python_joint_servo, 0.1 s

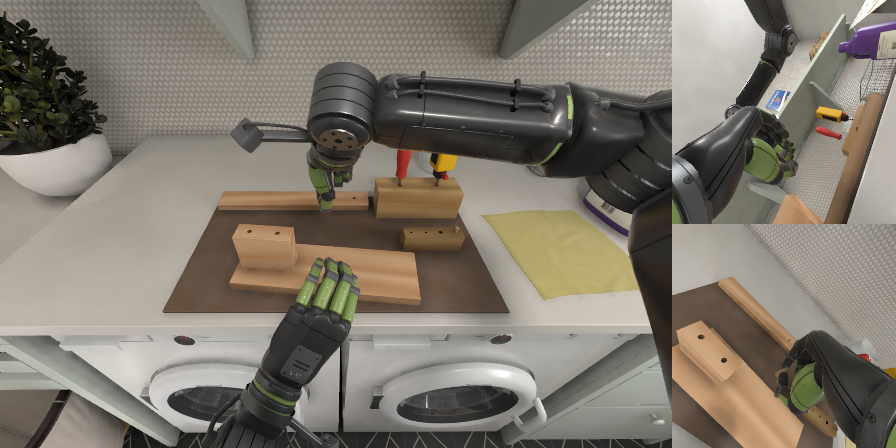R joints 109 17 -90 99 73 -83 74, 493 21 144, 0 -2 -100, 99 17 0, 0, tips 17 36 106, 19 54 108, 7 45 64, -10 41 58, -22 40 52. L joints -20 8 -35 139 -36 -1 -12, 359 5 102, 99 -14 -4, 5 60 -80, 38, tips 15 -20 124, 21 -73 125, 4 -73 125, -12 -74 122, -28 -76 109. Torso joints 459. Base. Head 0 41. Camera 106 0 438, 75 0 -66, 0 -100 0
right.servo_j([1.902, 0.303, -1.569, 1.731, 1.273, -1.445, 1.288])
right.gripper.move(0.000)
right.move_thumb(0.017, 0.036, 0.106)
right.move_index(0.019, 0.054, 0.108)
right.move_middle(0.007, 0.045, 0.064)
right.move_ring(-0.010, 0.041, 0.058)
right.move_little(-0.022, 0.040, 0.052)
left.servo_j([-0.352, 0.136, -0.607, 2.426, -0.626, -0.024, -0.216])
left.gripper.move(0.038)
left.move_thumb(0.015, -0.020, 0.124)
left.move_index(0.021, -0.073, 0.125)
left.move_middle(0.004, -0.073, 0.125)
left.move_ring(-0.012, -0.074, 0.122)
left.move_little(-0.028, -0.076, 0.109)
torso.move(0.459)
base.move(0.000, 0.000, 0.000)
head.move(-0.001, 0.719)

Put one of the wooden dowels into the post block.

right.servo_j([1.927, 0.127, -1.585, 1.621, 1.278, -1.481, 1.411])
right.move_thumb(0.018, 0.039, 0.104)
right.move_index(0.020, 0.051, 0.106)
right.move_middle(0.007, 0.044, 0.065)
right.move_little(-0.021, 0.040, 0.053)
left.servo_j([-0.354, 0.137, -0.606, 2.425, -0.625, -0.022, -0.215])
left.move_index(0.021, -0.073, 0.126)
left.move_little(-0.028, -0.075, 0.109)
head.move(-0.004, 0.719)
